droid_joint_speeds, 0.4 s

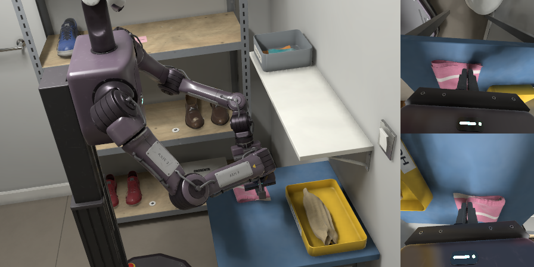R joints 34 23 -50 72 -62 -32 13, 503 -52 37, 10 35 -93, -99 0 -11, 3. L joints 33 24 -50 74 -62 -32 14, 495 55 35, 10 -35 -93, 99 1 11, 3. Torso joints 857. Base. Camera 240 -1318 1207, 4 82 -57, 99 -12 -9

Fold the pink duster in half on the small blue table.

[0.12, -0.13, -0.02, -0.32, -0.05, 0.06, -0.07, 1.00, 0.10, -0.12, -0.02, -0.29, -0.05, 0.06, -0.07, 1.00, 0.000, 0.000, 0.000, 0.000]
